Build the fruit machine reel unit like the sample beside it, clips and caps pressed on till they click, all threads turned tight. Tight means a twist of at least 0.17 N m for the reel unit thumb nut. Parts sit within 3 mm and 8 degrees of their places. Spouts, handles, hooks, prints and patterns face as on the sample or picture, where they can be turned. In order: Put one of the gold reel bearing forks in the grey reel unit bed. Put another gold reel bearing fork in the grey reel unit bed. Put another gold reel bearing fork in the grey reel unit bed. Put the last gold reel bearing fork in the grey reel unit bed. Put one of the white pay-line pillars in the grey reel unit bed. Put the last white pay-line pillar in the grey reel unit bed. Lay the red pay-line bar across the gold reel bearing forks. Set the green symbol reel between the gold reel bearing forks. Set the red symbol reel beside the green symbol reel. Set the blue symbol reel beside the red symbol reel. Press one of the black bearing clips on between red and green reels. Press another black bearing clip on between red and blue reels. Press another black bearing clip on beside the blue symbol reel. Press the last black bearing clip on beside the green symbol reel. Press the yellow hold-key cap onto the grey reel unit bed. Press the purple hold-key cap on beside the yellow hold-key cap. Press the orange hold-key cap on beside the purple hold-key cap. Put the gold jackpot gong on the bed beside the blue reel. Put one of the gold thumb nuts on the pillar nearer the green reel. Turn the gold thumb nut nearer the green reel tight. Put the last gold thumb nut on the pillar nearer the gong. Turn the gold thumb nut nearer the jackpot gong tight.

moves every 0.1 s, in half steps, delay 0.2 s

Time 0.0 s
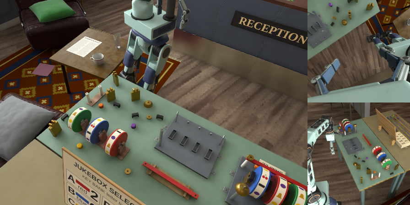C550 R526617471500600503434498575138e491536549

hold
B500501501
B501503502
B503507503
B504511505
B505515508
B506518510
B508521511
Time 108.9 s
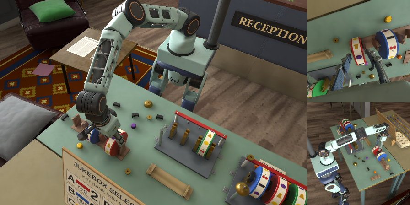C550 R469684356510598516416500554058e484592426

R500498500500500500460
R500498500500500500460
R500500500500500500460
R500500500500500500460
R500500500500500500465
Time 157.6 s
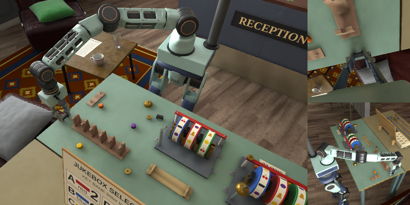C550 R400705401500600501448501415033e458613463

R524420495
R546416492
R571428489
R589450485e514440529
R600466481
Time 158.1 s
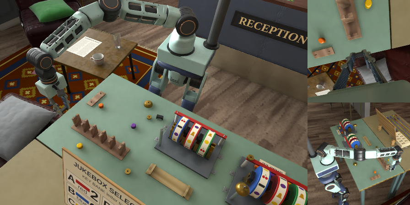C550 R407686400499600500447500415033e461597468

R605474481
R607478482
R605480483e520458507
R605480481e520462503
R606480481e523462497
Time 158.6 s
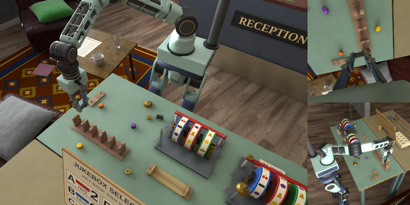C550 R435678395499600501447500415033e466582473

R606480481501502497500e525462492
R605480481e524464490
R603480482e525466488
R603478482499500498500e526468485
R604480484
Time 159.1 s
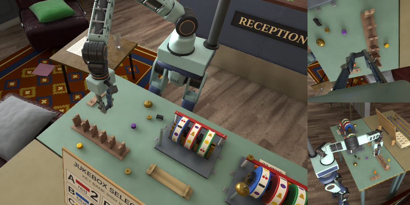C550 R463673390499600501447500415033e474572470

R605478481
R605480481
R605480481e529478471
R607480482e528480469
R605478483e532480468
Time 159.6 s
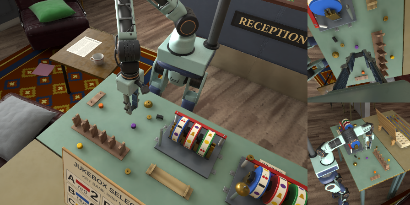C550 R491667385500600500447500415033e482563464

R603480482e533482465
R603482482501502497500e534486460
R605492483e534490456
R597506484e531496453
R571526489e521506457
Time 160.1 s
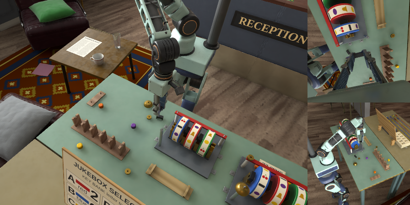C550 R520662380500600501446501416033e492559453

R536540494e506512467
R514536498e498514479
R504522498e495508489
R500512500e498504494
Re500502500
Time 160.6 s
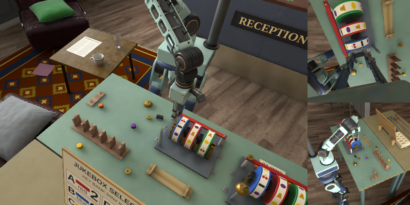C550 R533670378501600501446501416033e494561445

hold
R500498500
hold
hold
R498502505499498503500
